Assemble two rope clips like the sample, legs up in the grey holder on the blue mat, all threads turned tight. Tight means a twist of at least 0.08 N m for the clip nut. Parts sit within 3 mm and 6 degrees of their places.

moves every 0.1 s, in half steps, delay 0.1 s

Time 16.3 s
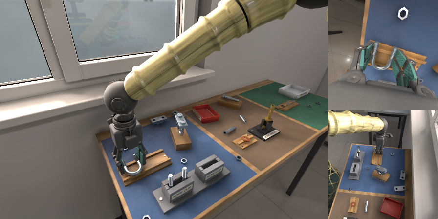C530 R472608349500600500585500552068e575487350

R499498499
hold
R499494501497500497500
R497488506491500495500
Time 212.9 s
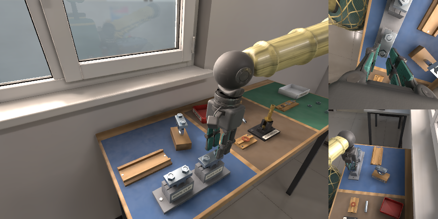C530 R540589347500600500436500576028e655505367

R500502500499394501500e505538515
R500500500500394500500
R499500499500392500500e501534514
R499500499499394501500
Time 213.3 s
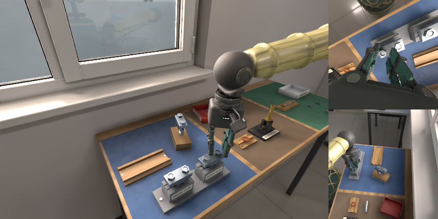C530 R540589347500600500400500508028e656512370

R500500500499394501500e501532511
R500500500501392501500
R499500499500392500500e501530511
R500500500500394500500
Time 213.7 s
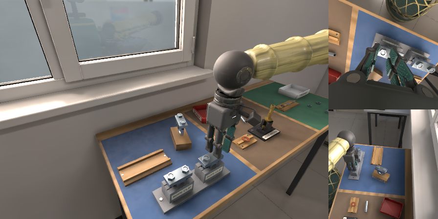C530 R540589347500600500425500434028e657519372

R500500500499394501500e500530508
R500500500500398500500
R499506499500434500500e500522508
R499514499500474500500
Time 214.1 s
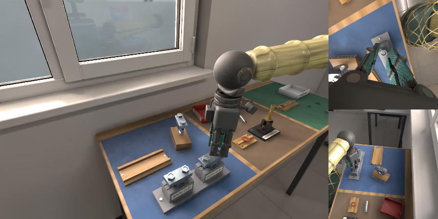C530 R540589347500600500493500400028e657525374

R500512500
hold
hold
R500500500500502500481
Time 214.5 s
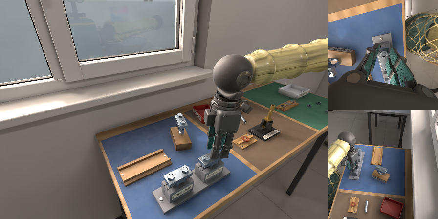C530 R540591347500600500504500400028e656527375

R500500500500512500500
R500500500500546500500
R499500499500584500500e500482494
R499500499500602500500
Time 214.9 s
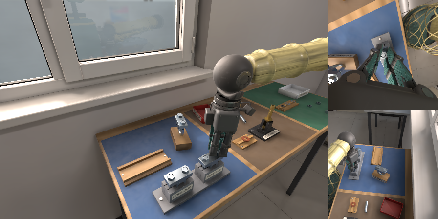C530 R540591347500600500481500402015e657525374

R499500499501604499500e498476493
R499498499501606499500
R499500499501606499500e500472492
R500500500500606500500e500476492
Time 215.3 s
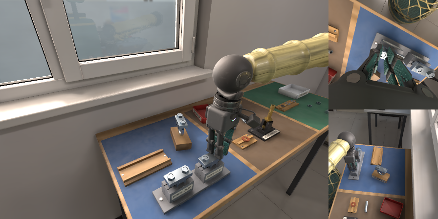C530 R540591347500600500417500444015e656520373

R500500500500606500500e500476492
R499500499500604500500
R499498499501604499500e497470489
R499498499501606499500
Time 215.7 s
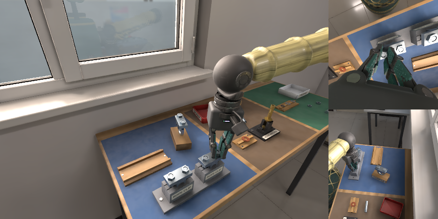C530 R540591347500600499402500518015e656514371

R499500501501606499500e498470487
R499500501500606500500
R499500501501606499500e496468486
R499500499501606499500
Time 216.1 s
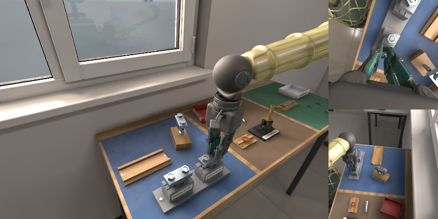C530 R540591347500600499444501583015e655508368

R499500499503606500500e492466485
R499500499503604500500
R500500500501606499500e492464482
R499500501500606500500
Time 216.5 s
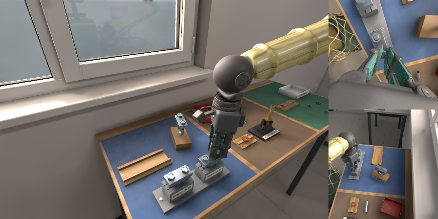C530 R540591347500600500518500598015e654500364

R499500501500606500500e489460479
R500500500501610499500e485458478
R499500499501612499500
R499500499501612499500e482452470
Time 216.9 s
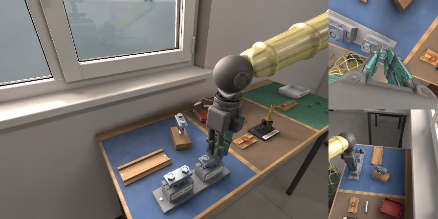C530 R540591347500600500584500555015e652491360

R499500499501610499500
R500500500500608500500e481452467
R500500500500598500500e480458471
R500500500501586499500
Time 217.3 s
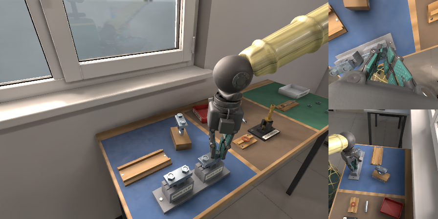C530 R539591346500600500597500478015e647480353

R499500501501570499500e479464473
R497500500501556499500
R499500501500542500500e488482484
R499500501500532500504
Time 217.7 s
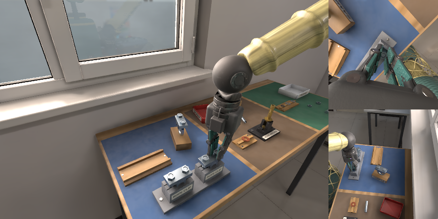C530 R539591346501600500576499435016e643473347

hold
R499500501501506501500
hold
hold
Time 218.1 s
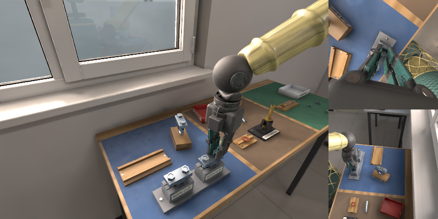C530 R539591346500600500569500428016e642471346

hold
hold
R499500501500500500510
hold
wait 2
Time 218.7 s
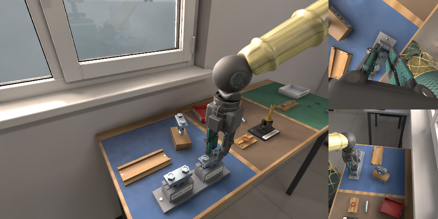C530 R539591347500600499569500428026e642471346

hold
hold
R499498499
R500492497500498500500
R501482499500492500500
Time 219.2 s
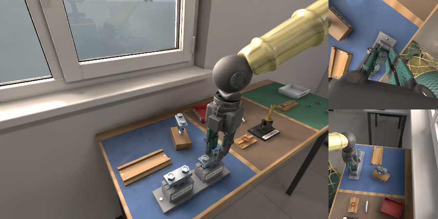C530 R539591347500600500569500428026e642471346

R503466497500474500500e526506502
R501448496500452500540e537514507
R503434494500426500540e547524510
R505426491500406500540e550530513
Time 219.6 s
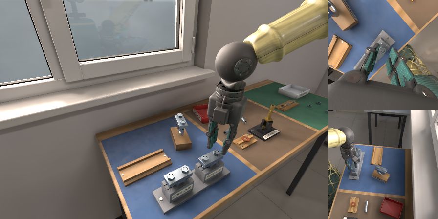C530 R540582346500600500585500448038e647472346

R507424490500394500521e547534516
R505426488500392500500e539534517
R504434490500402500500e530530514
R504444490500418500500e522524512
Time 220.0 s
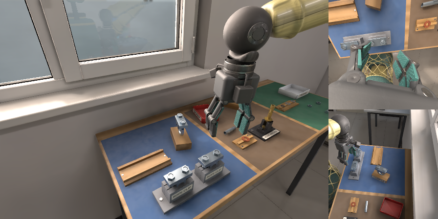C530 R541566344500600501598500521070e657479349

R504460493499444499500
R501478496499470499500
R499492499499488499500
R499498499500496500500
